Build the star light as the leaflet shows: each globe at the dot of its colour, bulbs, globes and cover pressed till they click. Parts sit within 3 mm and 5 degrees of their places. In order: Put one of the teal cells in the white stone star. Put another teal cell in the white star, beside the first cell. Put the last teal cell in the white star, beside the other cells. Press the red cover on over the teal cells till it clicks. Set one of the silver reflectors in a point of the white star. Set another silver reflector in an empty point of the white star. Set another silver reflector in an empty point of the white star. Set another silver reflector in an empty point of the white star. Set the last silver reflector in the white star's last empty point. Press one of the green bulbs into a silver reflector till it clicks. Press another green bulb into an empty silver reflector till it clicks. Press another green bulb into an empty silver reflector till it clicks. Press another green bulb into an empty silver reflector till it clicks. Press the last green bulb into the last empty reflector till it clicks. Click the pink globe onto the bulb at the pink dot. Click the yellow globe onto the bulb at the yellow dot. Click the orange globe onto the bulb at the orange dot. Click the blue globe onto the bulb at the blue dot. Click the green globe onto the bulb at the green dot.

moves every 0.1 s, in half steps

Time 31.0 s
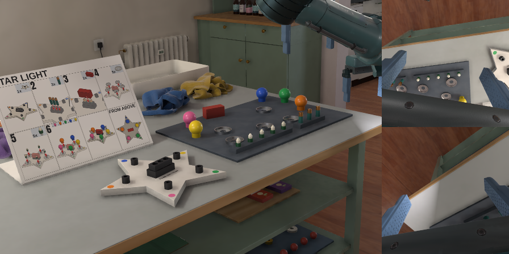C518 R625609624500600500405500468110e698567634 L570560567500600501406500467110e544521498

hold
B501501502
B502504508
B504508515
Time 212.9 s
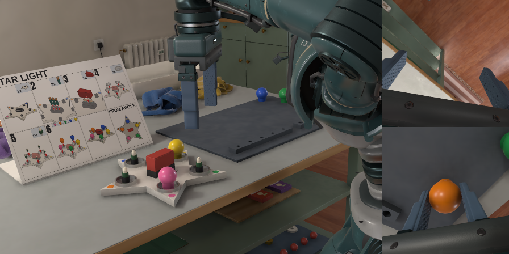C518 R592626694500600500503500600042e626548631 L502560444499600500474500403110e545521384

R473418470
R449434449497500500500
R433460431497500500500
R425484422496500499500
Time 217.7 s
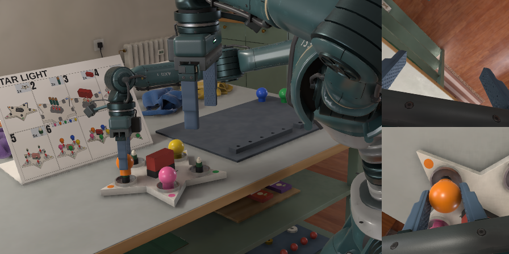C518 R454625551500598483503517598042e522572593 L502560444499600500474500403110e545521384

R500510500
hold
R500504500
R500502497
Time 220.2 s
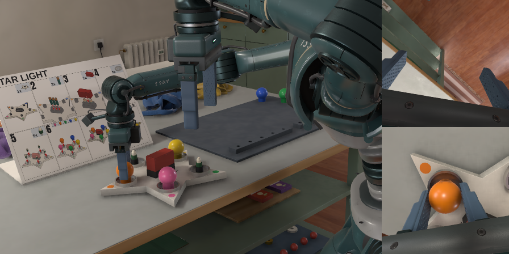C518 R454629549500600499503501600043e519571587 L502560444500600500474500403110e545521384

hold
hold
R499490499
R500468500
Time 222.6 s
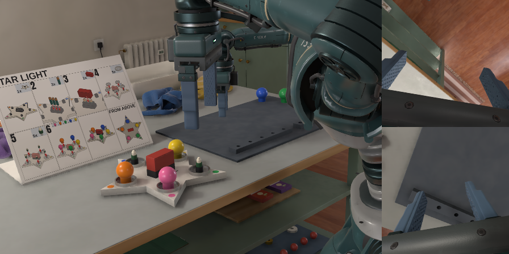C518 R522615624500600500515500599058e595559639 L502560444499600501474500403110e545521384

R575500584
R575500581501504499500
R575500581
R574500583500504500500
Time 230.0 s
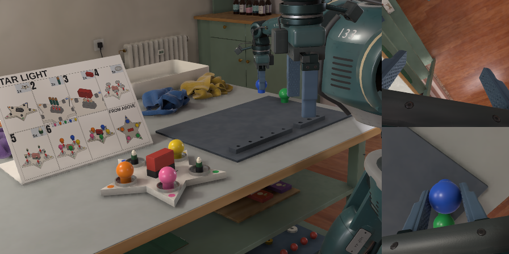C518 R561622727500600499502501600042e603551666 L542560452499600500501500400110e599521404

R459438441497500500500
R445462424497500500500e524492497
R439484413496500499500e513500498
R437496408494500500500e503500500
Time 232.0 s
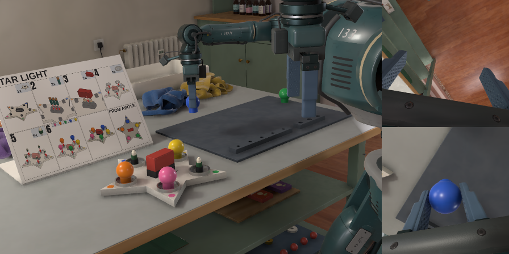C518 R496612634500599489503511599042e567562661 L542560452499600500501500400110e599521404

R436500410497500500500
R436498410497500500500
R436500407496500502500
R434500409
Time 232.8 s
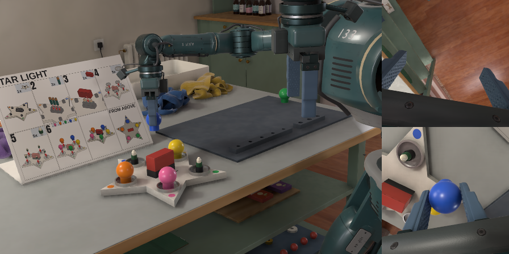C518 R468612595500599485503515599042e535565635 L542560452499600500501500400110e599521405

R440504417
R451510432497500500500
R465514452
R479518473499500501500
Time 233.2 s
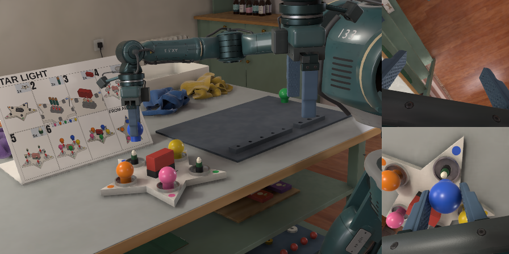C518 R457614580500599484503516599042e526565619 L542560451499600500501500400110e599521405

R491516489
R499514499
R500510500
R500506500
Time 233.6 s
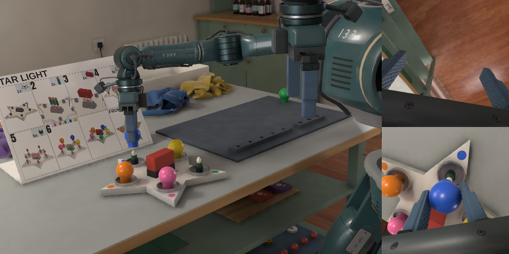C518 R456617579500599483503517599042e525566618 L542560452499600500501500400110e599521405

hold
hold
R500506506
R499514510
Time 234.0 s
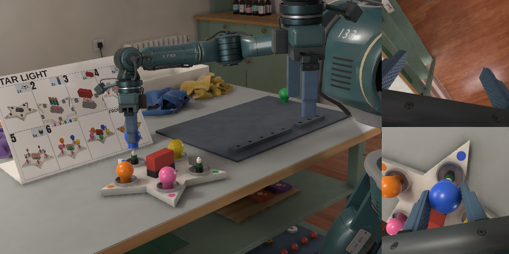C518 R456618579500599483503517599042e525567618 L542560451499600500501500400110e599521405

R499530507
R500540503
R500534500
R500518500
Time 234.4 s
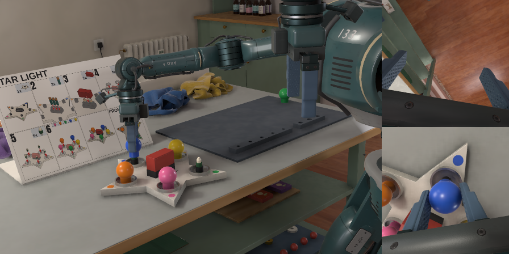C518 R456625580500599483503517599042e526570618 L542560452499600500501500400110e599521405

R500508500
R500506500
R499504499
R500502497
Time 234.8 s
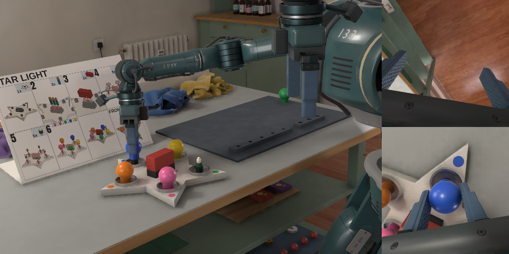C518 R456626580500599483503517599042e526570617 L542560452499600500501500400110e599521405

R500500494
R500502494
R500504497503500500500
R500504500508500500500
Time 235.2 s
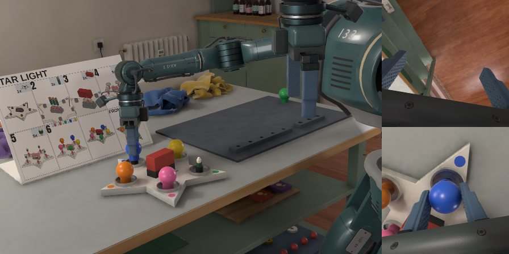C518 R456627579500599485503515599042e526570617 L542560452499600500501500400110e599521405

R500504500517500499500
R499506499523500499500
R499510499520500499500
R501514499513500501500
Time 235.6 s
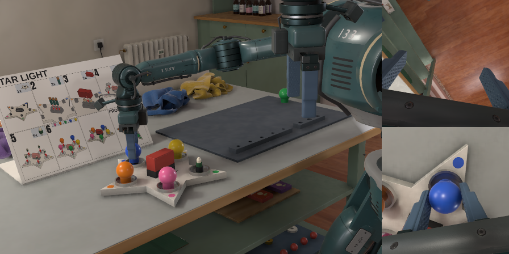C518 R456628579500600498503502600042e524569612 L542560451499600500501500400110e599521405

R500518500
R500522500
R501526501
R501530501
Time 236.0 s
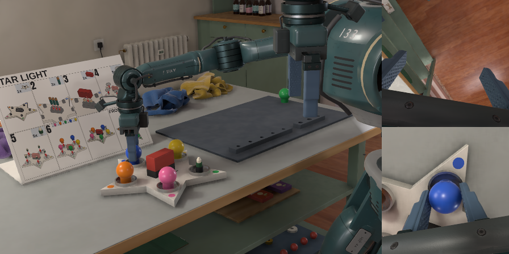C518 R456629579499600500503500600042e523570611 L543560451499600500501500400110e599521405

R501522501500500497500
R500510500
R500502500
R500496500
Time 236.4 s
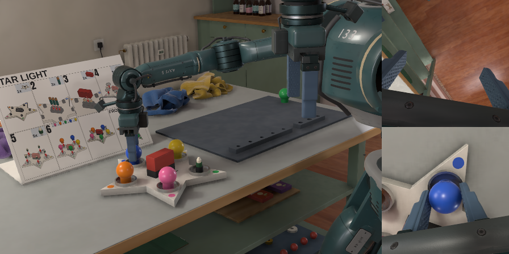C518 R456629579500600500503500600042e523570611 L542560452499600500501500400110e599521405

R500494500
hold
hold
R500494500500500500516
hold
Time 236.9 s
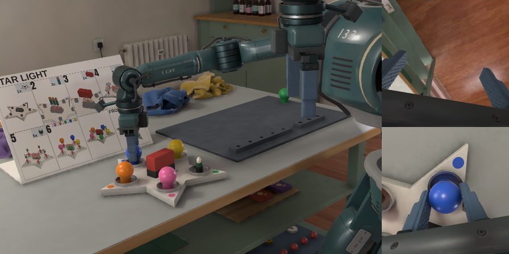C518 R456629579501600500503500600043e523569611 L542560452499600500501500400110e599521405

hold
R500500500
hold
hold
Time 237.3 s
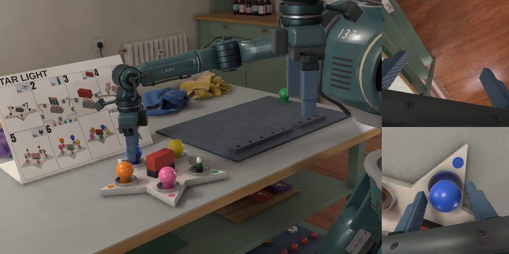C518 R456628579500600500503500600058e523569611 L542560452499600500501500400110e599521405

R501490501
R501468501
R511452512
R527448530
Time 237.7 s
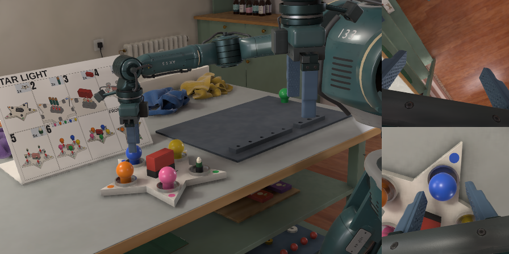C518 R458621580500600500503500600058e524567614 L542560451499600500501500400110e599521405

R547458553
R562476572
R571492583
R575500584
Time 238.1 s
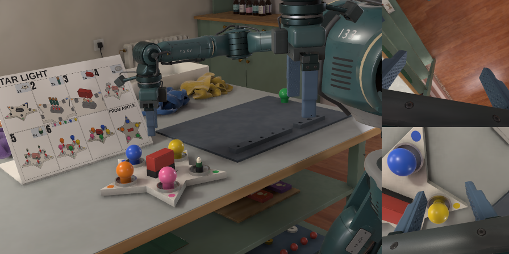C518 R471616596500600500503500600058e533565632 L542560452499600500501500400110e599521405

R577500585
R577502585
R577502585
R575502584
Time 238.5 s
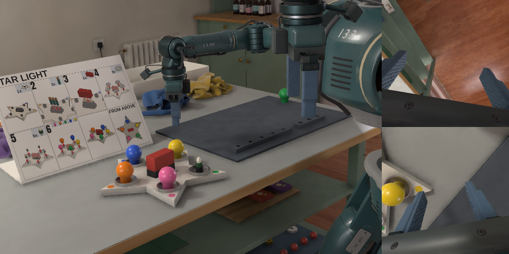C518 R485616611500600500503500600058e549564650 L542560452499600500501500400110e599521405

R574502585
R574500585
R577500585
R575500584
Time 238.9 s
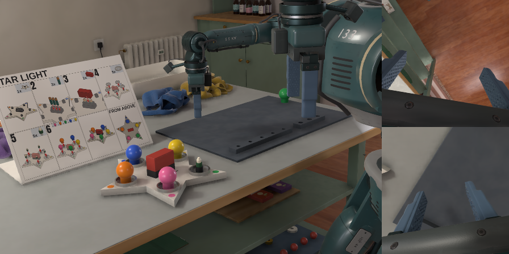C518 R503617631500600500503500600058e569561661 L542560452499600500501500400110e599521405

R575502584
R574500585
R574500585
R572500584
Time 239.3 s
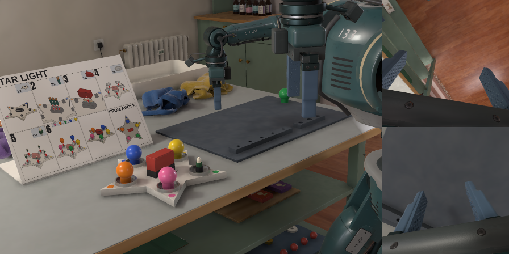C518 R519617649500600500503500600058e589556666 L542560452499600500501500400110e599521405

R575500584
R575500584
R575500584e576480493
R574500585
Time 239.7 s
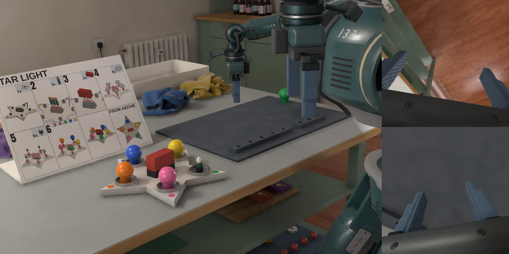C518 R535617667500600500503500600058e607550666 L542560451499600500501500400110e599521405

R572500584
R575502584
R574500585
R574500585
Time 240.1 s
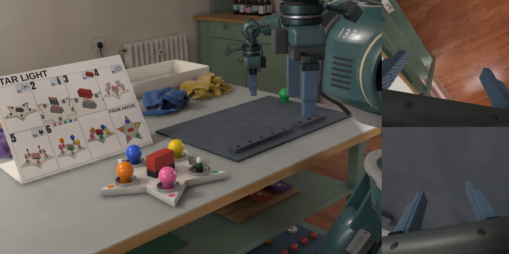C518 R551617685500600499503501600058e619546663 L542560451499600500501500400110e599521404

R574500585
R575500584e533498487
R575500584e525502490
R574500585e517506493
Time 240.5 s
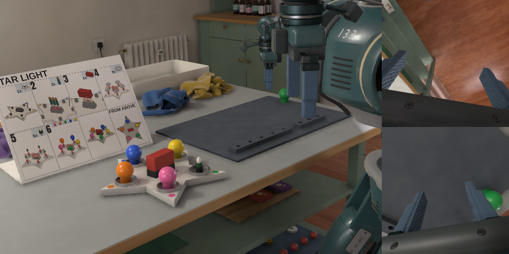C518 R567617703500600499503501600058e625545660 L542560452499600500501500400110e599521404

R572502584
R571506580
R557512565503500500500
R541520547
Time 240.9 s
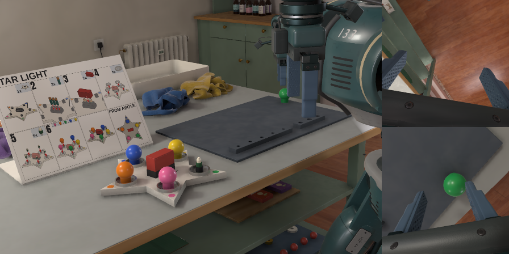C518 R580619718500600500503500600058e625547661 L542560452499600500501500400110e599521404

R524520527
R511516512
R502510504500500500500
hold
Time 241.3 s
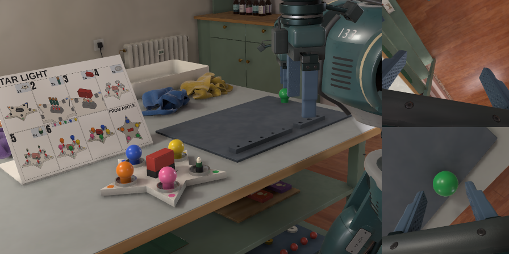C518 R582622721500600500503500600058e624548661 L542560452499600500501500400110e599521404

hold
hold
R501518499
R503538500
R501550501
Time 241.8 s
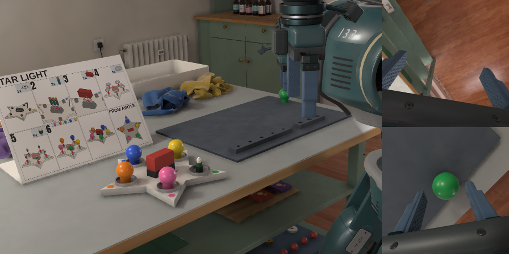C518 R583625721500600500503500600058e623549662 L542560451499600500501500400110e599521404

R501546501
R500532500
R500516500
R500506500
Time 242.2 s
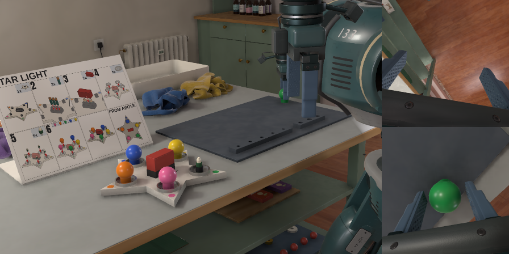C518 R583632721500600500503500600058e621550662 L542560452499600500501500400110e599521404

hold
hold
R500500500500500500460
R500500500500500500460
R500500500500500500460
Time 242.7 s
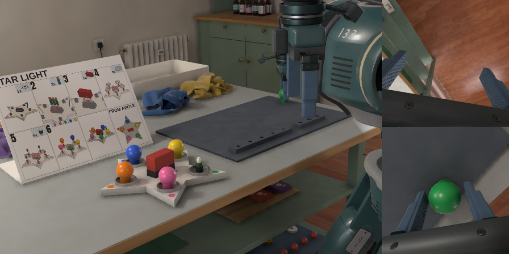C518 R583633721500600500503500600050e620550663 L542560452499600500501500400110e599521404

R500500500500500500460
R500500500500500500460
R500500500500500500490
R500496500500500500490
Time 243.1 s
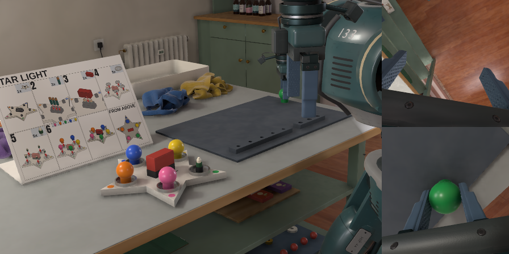C518 R583633721500600500503500600040e620550663 L542560452499600500501500400110e599521404

R501478499500500500490e510500498
R500456497e515492495
R497430492e519482493
R490418478497500500500e522476490
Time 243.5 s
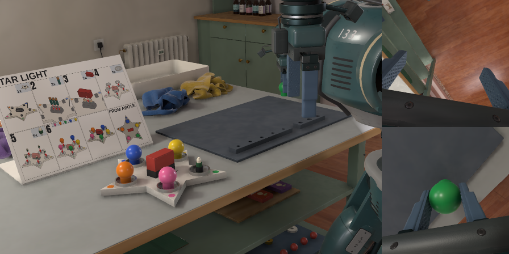C518 R583627721500600500503500600040e624548661 L542560452499600500501500400110e599521405

R478426453e528476487
R464446430496500499500e532482483
R454470413
R450490403496500502500
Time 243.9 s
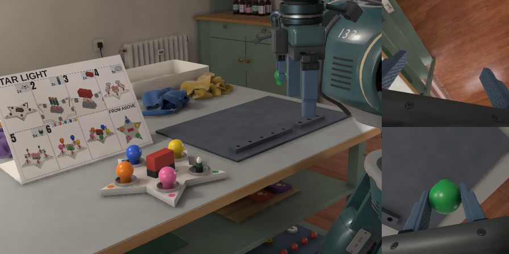C518 R576612707500600499503501600040e630544658 L542560451499600500501500400110e599521405

R448500399496500502500
R448500399494500500500
R448500399494500500500e499502501
R448502399
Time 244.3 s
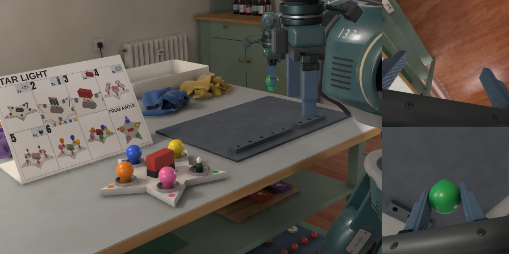C518 R565612686500600496503504600040e631542657 L542560451499600500501500400110e599521405

R448502399496500502500
R450500401
R450500401494500500500
R450500401e463512518
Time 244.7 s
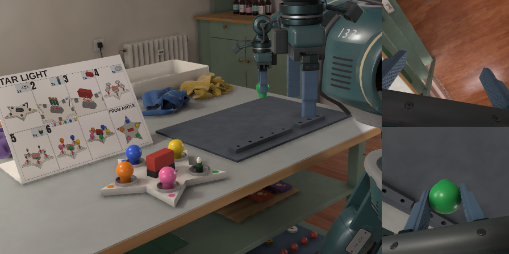C518 R555612668499600495503505600040e627542659 L542560452499600500501500400110e599521404

R450500401e453518519
R448500402497500500500e443522521
R448500402
R450500401496500502500
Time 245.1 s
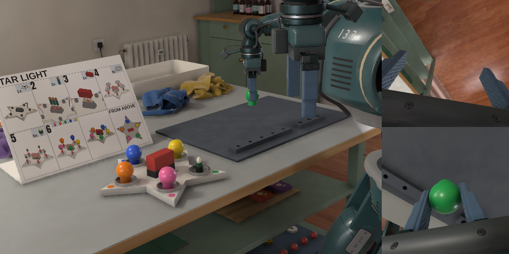C518 R543612644500600493503507600040e615546664 L542560452499600500501500400110e599521405

R450500401496500502500
R450500401494500500500
R450500401
R450500401497500500500
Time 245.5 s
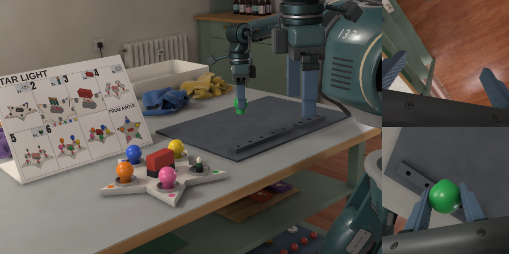C518 R533612625499599490503510599040e597553666 L542560452499600500501500400110e599521405

R450500403497500500500
R448500402e389530483
R448500402496500502500e388526469
R450498401e395526464
